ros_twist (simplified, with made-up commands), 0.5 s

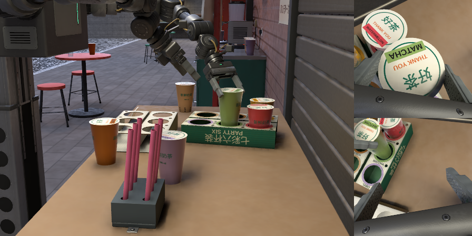R 583 -131 279, 57 33 -75, 50 -87 0, 104. L 703 79 187, 49 -48 -73, -70 -72 0, 93. Base. Camera 790 -1459 469, -18 95 -24, 98 18 0

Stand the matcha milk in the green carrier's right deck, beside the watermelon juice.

right_twist: {linear: {x: 0.000, y: 0.000, z: 0.000}, angular: {x: 0.00, y: 0.00, z: 0.00}}
right_gripper: {position: 0.104}
left_twist: {linear: {x: -0.001, y: 0.000, z: -0.092}, angular: {x: 0.00, y: 0.00, z: 0.00}}
left_gripper: {position: 0.090}
cmd_vel: {linear: {x: 0.000, y: 0.000}, angular: {z: 0.000}}
